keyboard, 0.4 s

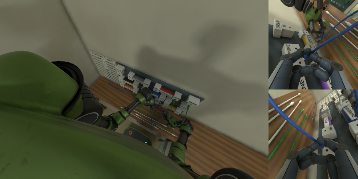R 295 916 232, -54 39 74, 12 -84 53, 0, tips 0 6 140, 12 18 146, -12 -19 99. L 212 795 281, 74 67 -4, -66 72 -22, 0, tips 0 -1 139, 12 -13 146, -12 21 98. Base. Camera 1795, 0 87 49, 100 0 0

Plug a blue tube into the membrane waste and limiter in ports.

R> d7 f2 w17 k1 e1 j1 L> d10 w15 q3
